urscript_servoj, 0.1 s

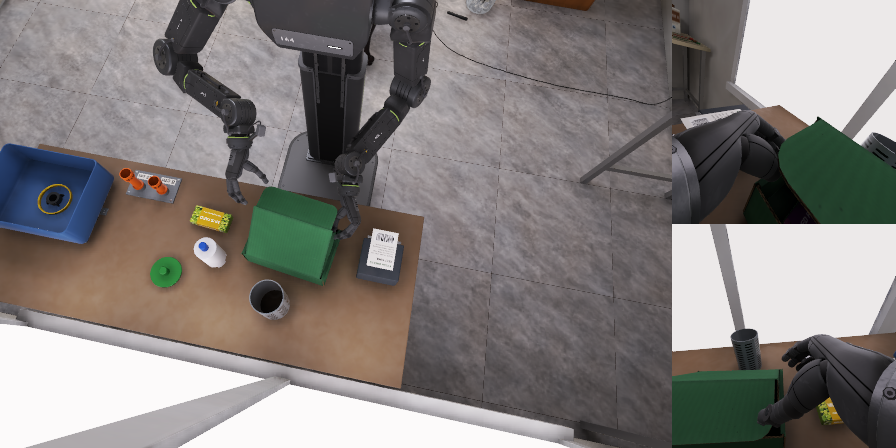R joints 9 41 -45 131 -7 -66 104, 443 -99 981, 35 55 -76, 88 -47 7, 69, tips 13 -1 105, 18 80 105, 4 80 105, -10 80 102, -23 80 90. L joints -11 11 -25 103 -51 -39 137, 489 131 883, 75 -46 -47, -53 -85 0, 0, tips 12 -32 104, 17 -44 105, 3 -43 104, -10 -44 101, -23 -42 92. Torso joints 836. Base. Camera 815 193 1935, -32 -6 -94, -20 98 1
servoj([0.1490, 0.7183, -0.7807, 2.2940, -0.1141, -1.1481, 1.8191]) # right
rq_move(38) # right
set_thumb([0.013, -0.001, 0.105]) # right
set_index([0.018, 0.080, 0.105]) # right
set_middle([0.004, 0.080, 0.105]) # right
set_ring([-0.010, 0.080, 0.102]) # right
set_little([-0.023, 0.080, 0.090]) # right
servoj([-0.1907, 0.2005, -0.4293, 1.7949, -0.8945, -0.6866, 2.3839]) # left
rq_move(255) # left
set_thumb([0.012, -0.032, 0.104]) # left
set_index([0.017, -0.044, 0.105]) # left
set_middle([0.003, -0.043, 0.104]) # left
set_ring([-0.010, -0.044, 0.101]) # left
set_little([-0.023, -0.042, 0.092]) # left
set_torso([0.836])
set_base([0.000, 0.000, 0.0000])

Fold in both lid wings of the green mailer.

servoj([0.3497, 0.6393, -0.8694, 2.2129, 0.1148, -1.1967, 1.5982]) # right
rq_move(39) # right
set_ring([-0.010, 0.081, 0.102]) # right
set_little([-0.023, 0.081, 0.090]) # right
servoj([-0.1878, 0.2044, -0.4314, 1.7939, -0.8832, -0.6865, 2.3774]) # left
rq_move(254) # left
set_thumb([0.016, -0.056, 0.092]) # left
set_index([0.016, -0.027, 0.096]) # left
set_middle([0.003, -0.039, 0.102]) # left
